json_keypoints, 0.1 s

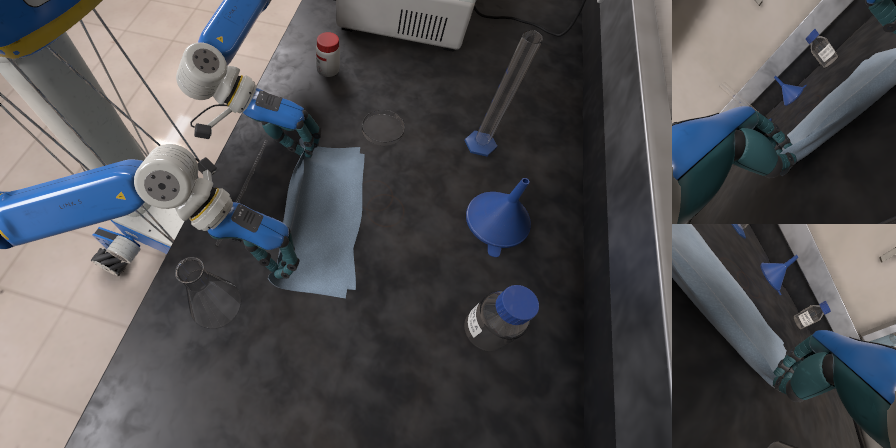R 621 -237 32, 21 -21 -96, 96 24 16, 0, tips 16 44 122, 21 56 124, 4 56 123. L 557 -2 33, 35 9 -93, -90 -23 -36, 0, tips 17 -43 123, 22 -57 125, 4 -55 124. Camera 813 -440 658, -19 44 -88, 91 41 1
{"right": {"points": [595.8, -212.7, 146.2, 611.6, -239.7, 30.0, 630.8, -235.0, 33.2], "thumb": [15.8, 44.4, 121.7], "index": [21.4, 55.8, 124.5], "middle": [4.2, 56.0, 123.0]}, "left": {"points": [514.8, -12.5, 145.0, 547.8, -4.3, 29.5, 565.9, 0.2, 36.7], "thumb": [16.9, -42.7, 122.7], "index": [22.0, -56.7, 125.0], "middle": [3.8, -54.5, 124.0]}}

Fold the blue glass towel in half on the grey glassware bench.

{"right": {"points": [615.6, -210.1, 147.5, 616.2, -237.5, 30.3, 635.6, -232.8, 31.0], "thumb": [16.9, 55.8, 116.8], "index": [20.4, 45.4, 120.4], "middle": [4.3, 55.1, 122.7]}, "left": {"points": [498.7, -16.3, 139.5, 543.0, -5.1, 28.1, 560.3, -0.8, 37.2], "thumb": [17.1, -56.0, 117.4], "index": [20.7, -46.4, 120.5], "middle": [4.2, -50.3, 122.0]}}
